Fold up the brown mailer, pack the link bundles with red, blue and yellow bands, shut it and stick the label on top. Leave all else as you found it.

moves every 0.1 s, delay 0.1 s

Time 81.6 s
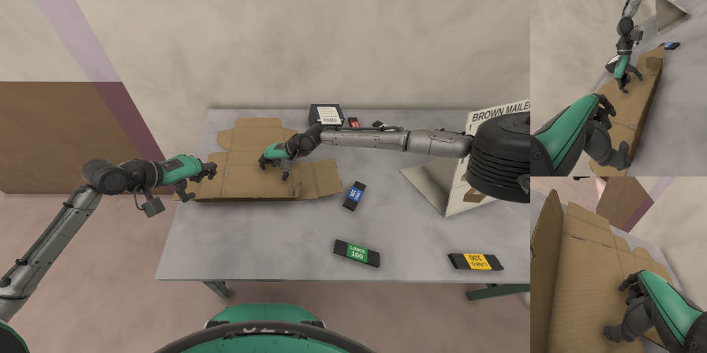C551 R508631358500600500418500557048t513504624i515589624m506544575r490540566l478539560e584547295 L456609327514598516433521429030t515485612i516424609m506457573r490460565l478461559e396587231 E500546

L497517501t500494497i500504499m500500497r500500497l501500497
Rt499505500i501500500 L500511501i501505499l501500497
L500505502t500504499i499496500m500500502r500500502l500500502
Rt499506500 Lr500500502
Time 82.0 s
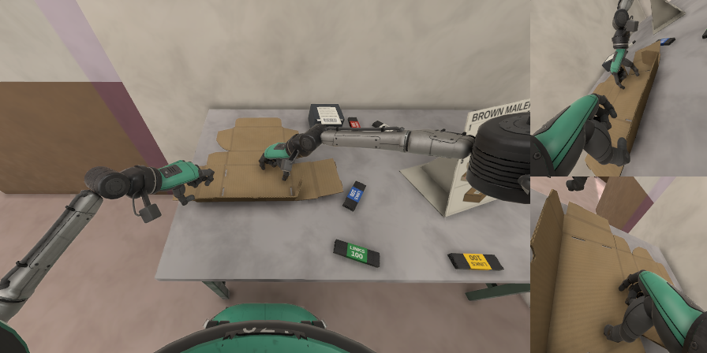C551 R508631358500600500418500557047t514505623i515590625m506544575r490540566l478539560e584547295 L455614327515598516432522430023t515479608i516427609m506456571r490460563l479461556e396588229 E500546

Li499495500r500500502l500500502
L500503501r500500501l500500501
L500514502
Rt499506500 L501525503499501500500
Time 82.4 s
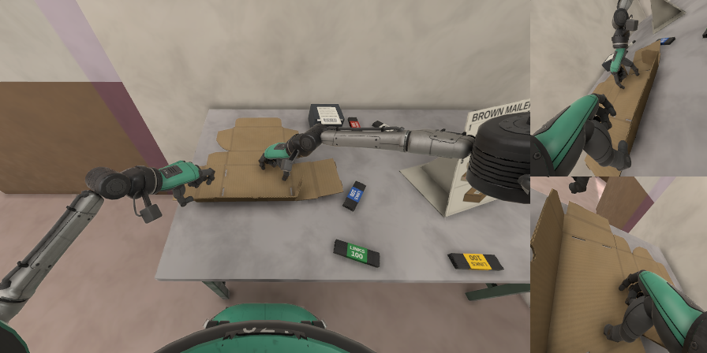C551 R508631358500600500418500557047t514505623i515590624m506544575r490540566l478539560e584547295 L454615327515598516432522430032t515486608i516421609m506456574r490460566l479461560e397588229 E500546

Rt499507501 L502524505499507500500
L503515508500515500500
L503505511500523500500e500497528
Ri500499500 L504498512500529500500e503498537
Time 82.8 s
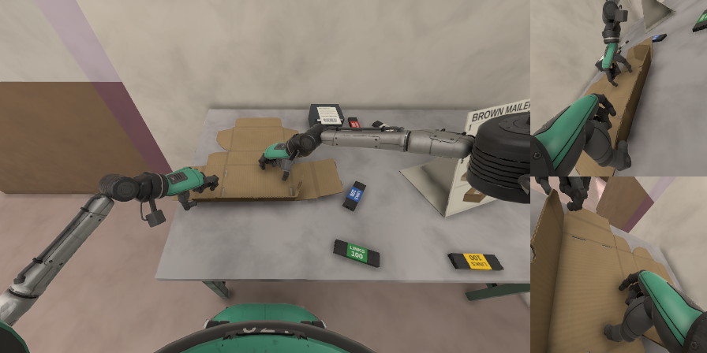C551 R508631358500600500418500557047t514505624i515590624m506544575r490540566l478539560e584547295 L455623329516598514425521437032t515486608i516421609m506456574r490460566l479461560e397588232 E500546

Rt499508500i500499500 L506495513500532500500e507497543
L507496514500532500500e511497545
L509495516500529500500
Ri500498500 L513495518499525500500t500499500
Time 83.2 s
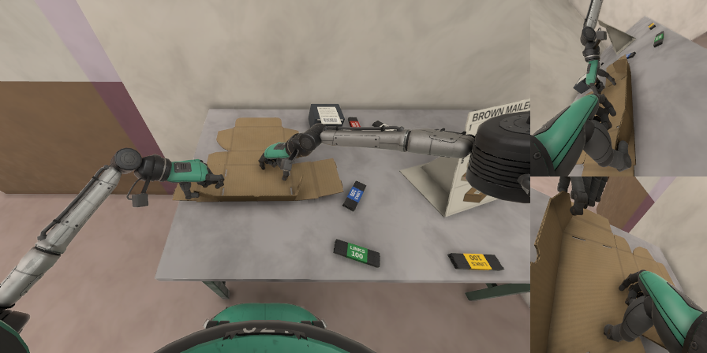C551 R508631358500600500418500557047t514505624i515590624m506544575r490540566l478539560e584547295 L458621334521598505405521479033t516486608i516421609m506456574r490460566l479461560e401586253 E500546

L518495519
L521496519500503500500
Rt500509500i501498500 L523499517500493498500
L523501515501488496500
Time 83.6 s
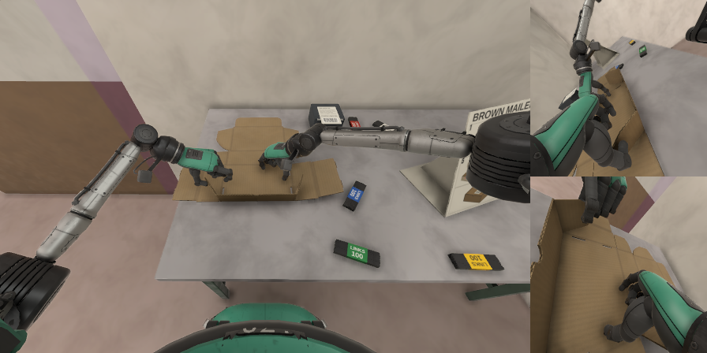C551 R508631358500600500418500557047t514505623i515590624m506544575r490540566l478539560e584547295 L464619339521598501402521495032t516486609i516421609m506456574r490460566l479461560e407585262 E500546

Rt500510500 L523505510502485492500
L523508505503483489500
Ri500497501 L525508498502480492500
L525505495501479496500
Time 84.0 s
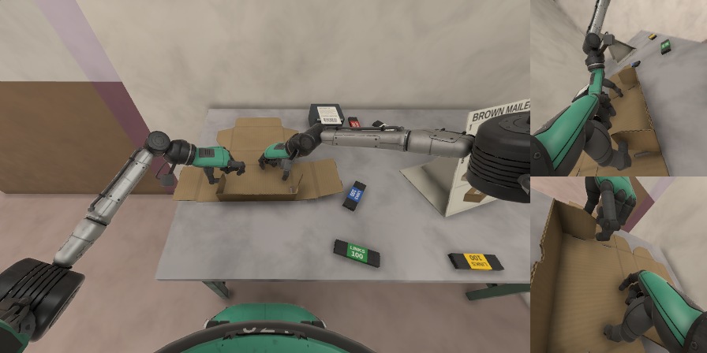C551 R508631358501600500418500557047t514505623i515590624m506544575r490540566l478539560e584547295 L475620344531594509409533474032t516486608i516421609m506456574r490460566l479461560e411592256 E500546

L517502496501485499500t500500499
hold
Rt500510500 L501501502
hold
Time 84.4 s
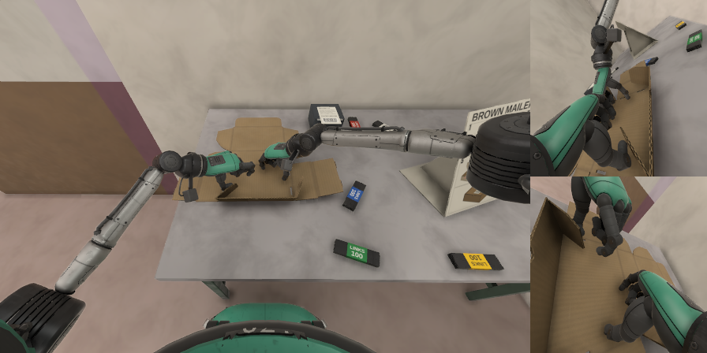C551 R508631358500600500418500557047t514505623i515590624m506544575r490540566l478539560e584547295 L480621343530594516416534459032t515485608i516421609m506456574r490460566l479461560e412594252 E500546

hold
Ri501496500 L485500505498509504500t500500501
L470498507496517508500
L461496504496518509500
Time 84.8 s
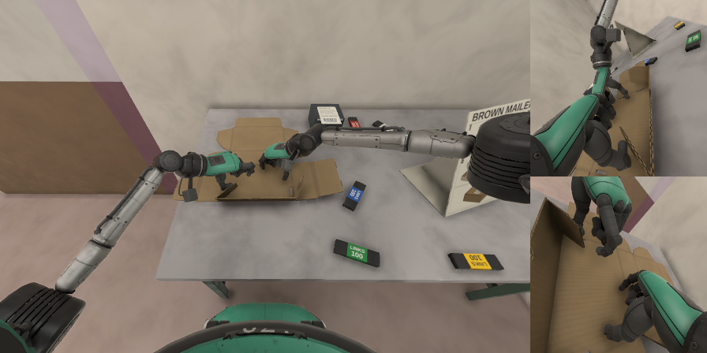C551 R508631358500600500418500557046t514506623i515590624m506544575r490540566l478539560e584547295 L476621343528595512411531465032t515486608i516421609m506456574r490460566l479461560e410591257 E500546

Ri500496501 L462496497497514508500
L465491498500508508500
L469484505504502508500
L473479524509497506500
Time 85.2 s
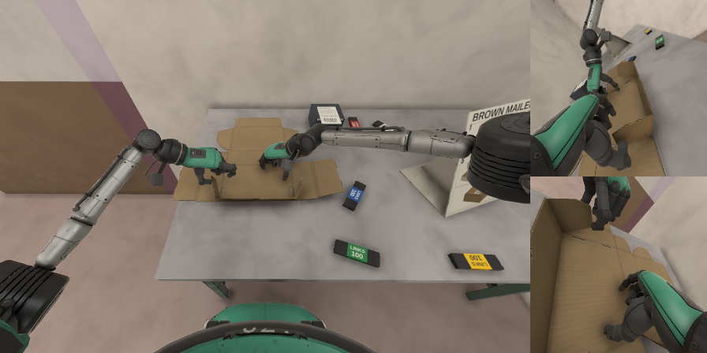C551 R508631358500600501418500557045t514507623i515589625m506544575r490540566l478539560e584547295 L462618342519598507404520480032t515486608i516421609m506456574r490460566l479461560e404585259 E500546

Ri500497500 L475479542514495505500
L479492555515497503500
L483509560513501502500
Rt500507501i500498500 L486522560512505501500
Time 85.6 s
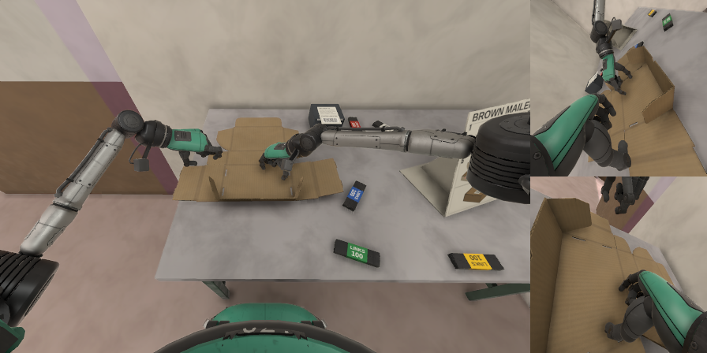C551 R508631358500600501418500557044t513508623i515589624m506544575r490540566l478539560e584547295 L452612359512596525404518479032t515486608i516421609m506456574r490460566l479461560e407582268 E500546

L488527554511506501500
L493535533508506499500
L497540512504505497500
L501539500502504497500
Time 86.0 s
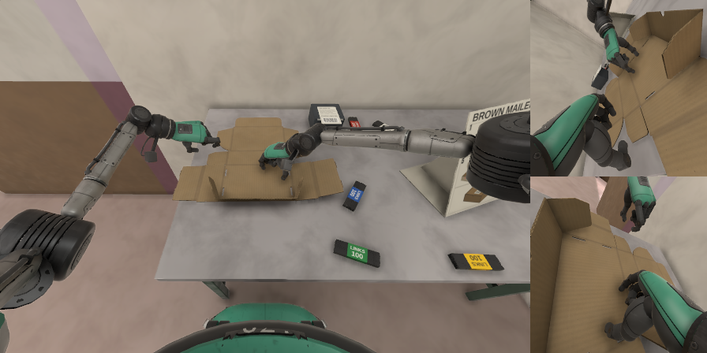C551 R508631358500600500418500557044t514508624i515588624m506544575r490540566l478539560e584547295 L447620377515592535403520488032t515486608i516421609m506456574r490460566l479461560e415578278 E500546

R502511499t500507500 L505530498
Ri501499500 L509517499
Rt500506500 L512507500
L514504500
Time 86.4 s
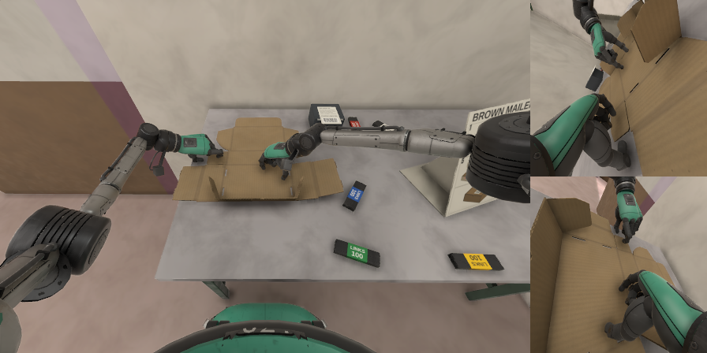C551 R508631358500600500418500557043t514508624i515589624m506544575r490540566l478539560e584547295 L449631377519591537403523492032t514485608i516421609m506456574r490460566l479461560e420579279 E500546

L513503501t502501500
L508500501
Ri500499500 L505496501t503500500
L504492501500501497500t503499500
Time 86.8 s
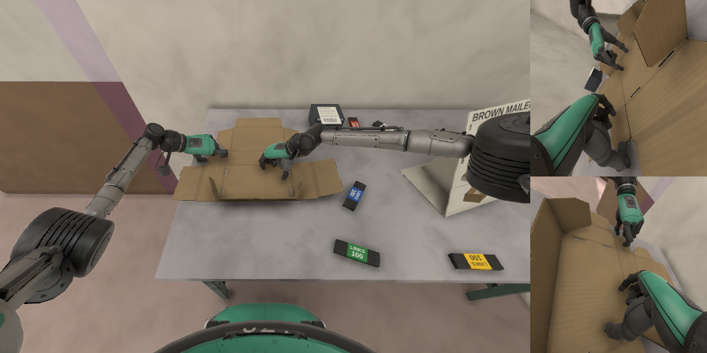C551 R508631358500600500418500557044t514508623i515589624m506544575r490540566l478539560e584547295 L453631377518591537403523492034t514487608i516421609m506456574r490460566l479461560e420580279 E500546

Rt499506500 L504488500501502494500t502498500
L506484500501504489500
L507483500501506485500t501497499
Ri500500501 L511481500502506483500t501496498
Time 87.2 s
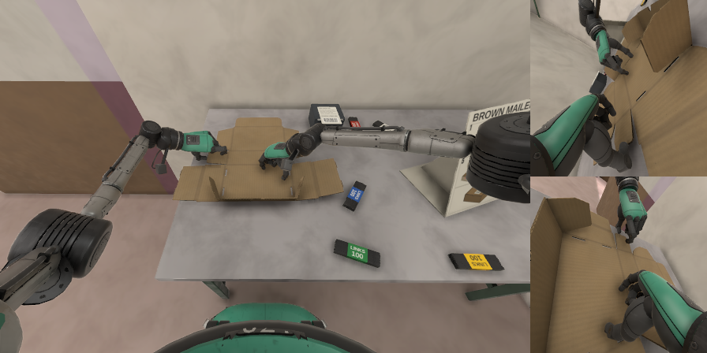C551 R508631358500600500418500557044t513507623i515588624m506544575r490540566l478539560e584547295 L453627376526589538405530495035t516488610i516421609m506456574r490460566l479461560e420580279 E500546

L515482499502506484500
Ri501502501 L520483499501505486500t502495498
Ri501502500 L525487501500503489500
Rt500506501 L532493502500499493500
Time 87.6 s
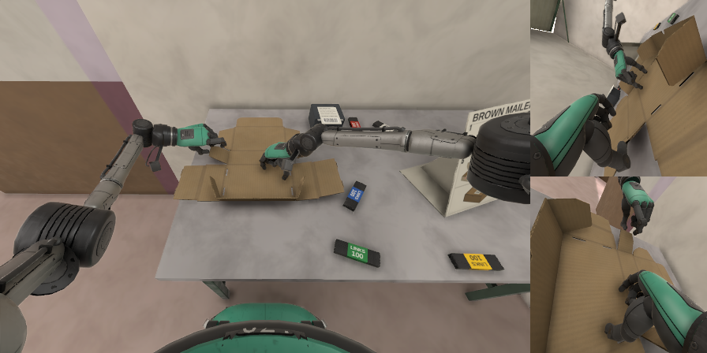C551 R508631359500600501418500557044t513507623i514587625m506544575r490540566l478539560e584547295 L457618376546580538413548504032t514485607i516421609m506456574r490460566l479461560e422578282 E500546

Ri501503500 L536500504499495497500
Ri501502500 L537508505498489502500t504502502
L536515507497484506500t504506503
L534514508498479506500t502506502
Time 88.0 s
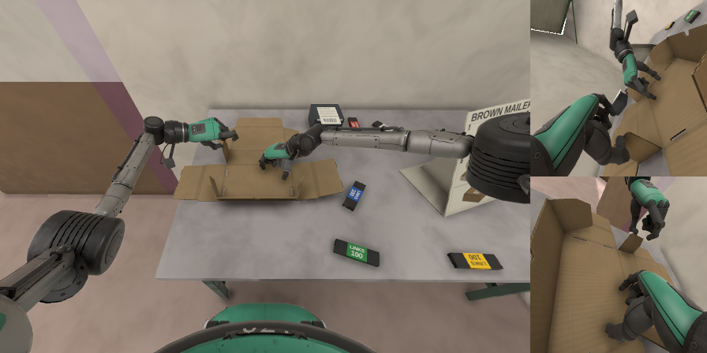C551 R508631359500600500418500557044t512508624i515590625m506544575r490540566l478539560e584547296 L469614377546579541414551498027t516480607i516421609m506456574r490460566l479461560e425583279 E500546

L530511507498478506500t500504501e504515482
L520508503499485504500t499503501
Rt500505500
Rt500504500 Lt499500500
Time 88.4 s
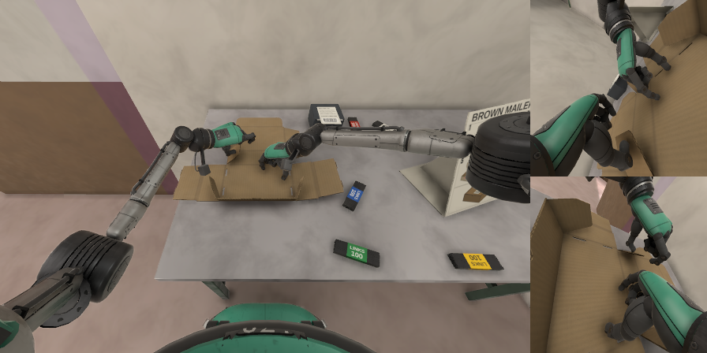C551 R508631358500600500418500557044t513508624i516589624m506544575r490540566l478539560e584547295 L479619380527584547414543473034t517487609i516421609m506456574r490460566l479461560e427589272 E500546

Ri499501499
L498500502500501500500t499499500
Rt500504500 L485495501499505501500
L470490501498509503500
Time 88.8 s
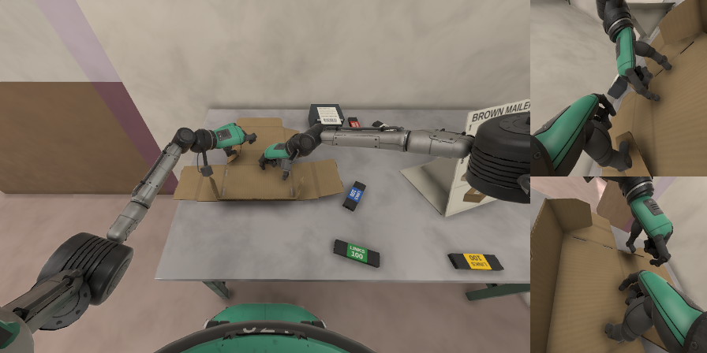C551 R508631358501600500418501557045t513507623i515590624m506544575r490540566l478539560e583547295 L479619379527584548413543474033t516487609i516421609m506456574r490460566l479461560e426589272 E500546

L460491500498511504500
Ri500500501 L459495499497510505500t500499499
L458494497495506505500
L456491494492500506500
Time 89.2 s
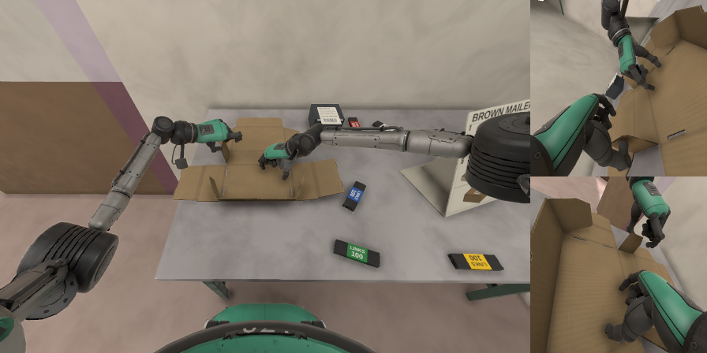C551 R508631358500600500417500556045t513507623i515590624m506544575r490540566l478539560e584547295 L464616378528587541408537485032t516486608i516421609m506456574r490460566l479461560e419583275 E500546

L451495487487494506500
L447501480483490506500
Rt500505501 L448509473482485503500
L452516468482482501500
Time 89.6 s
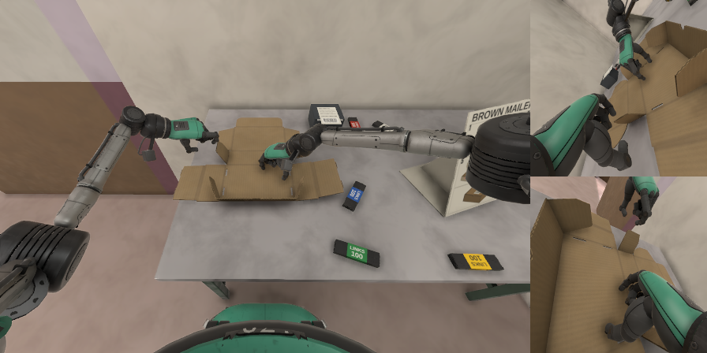C551 R508631358500600500417500556045t513507623i515589624m506544575r490540566l478539560e584547295 L443614371518595527408526471032t516486608i516421609m506456574r490460566l479461560e407580270 E500546

Rt502505501 L456522465483480499500
L461524466484481498500
L473528475488486498500
L487530486493492499500e494503486
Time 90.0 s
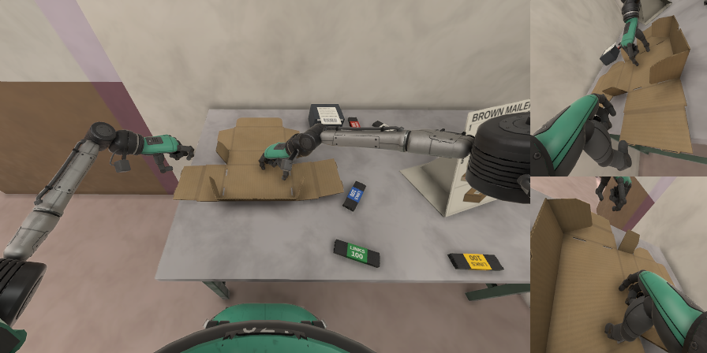C551 R508631358500600500417500556045t513507624i515589624m506544575r490540566l478539560e584547295 L428621357515598511418518445032t516486608i516421609m506456574r490460566l479461560e400582259 E500546

Rt501504500 L499529495497496500500
L506525499
L510517501
L512509501
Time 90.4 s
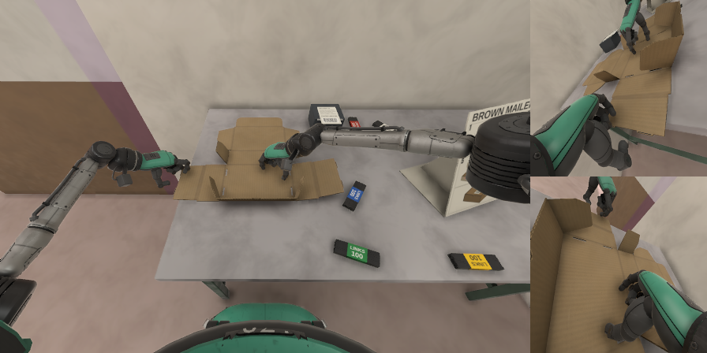C551 R508631358500600500417500556045t513507623i515589624m506544575r490540566l478539560e584547295 L426633353515599506423515438032t516486608i516421609m506456574r490460566l479461560e400584255 E500546

L513503502501500499500
L513502501
L509498501i500499501
L505495501
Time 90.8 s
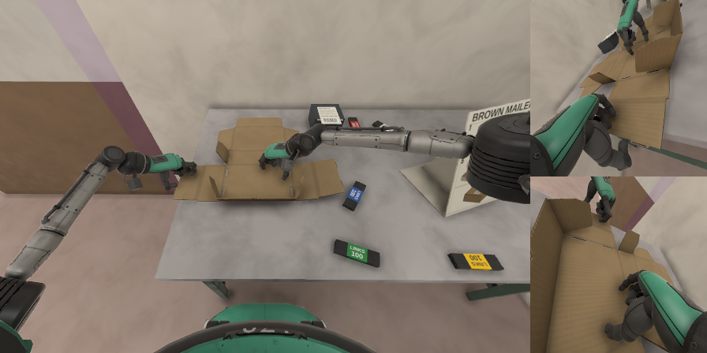C551 R508631358500600500417500556045t513507623i515590624m506544575r490540566l478539560e584547295 L430634353516598507424517438032t516486608i516421608m506456574r490460566l479461560e401585255 E500546

L503492502500500499500
L504490502501500498500
Rt501505501 L503488501503500495500
L503486501505499493500
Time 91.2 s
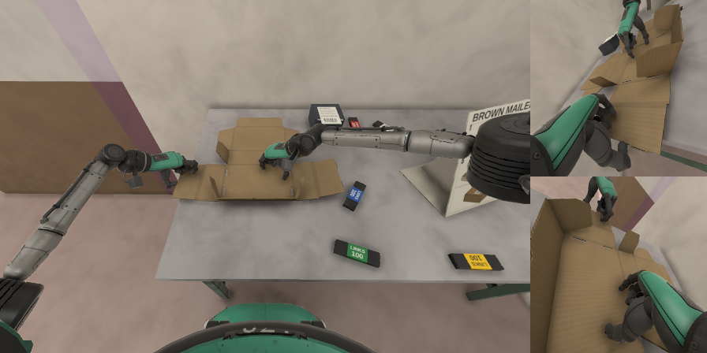C551 R508631358500600500417500556045t513507623i515589624m506544575r490540566l478539560e584547295 L431631353517598507424518438033t515486608i516420609m506456574r490460566l479461560e400585254 E500546

L503483500508499490500t502499500
L504479500509499488500
Ri500501499 L506476500508499488500t502498500
L509473501507499490500t503498500
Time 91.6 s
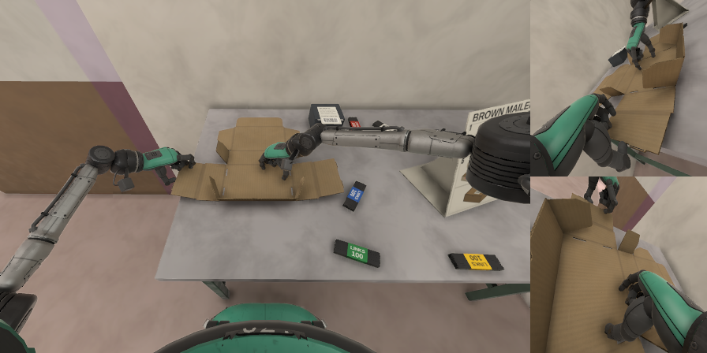C551 R508631358500600500417500556045t513507624i515589624m506544575r490540566l478539560e584547295 L433623353530593519428535440033t514486608i516420609m506456574r490460566l479461560e400587249 E500546

L513471501506500493500
L517470502504500495500
Ri500500501 L523471502502501497500
Ri500499501 L528473502501502498500
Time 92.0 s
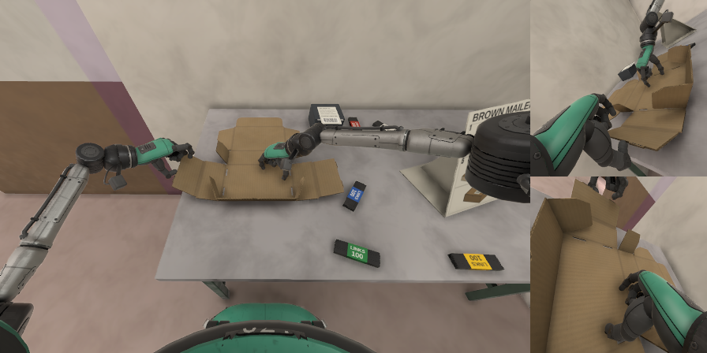C551 R508631358501600500417501556045t513507624i515590623m506544575r490540566l478539560e584547295 L438611353538589525432546443032t516486608i516420609m506456574r490460566l479461560e400587247 E500546

L534477501500505499500
Rt501504500 L539480501500507500500
L542484502500505500500
L543489502
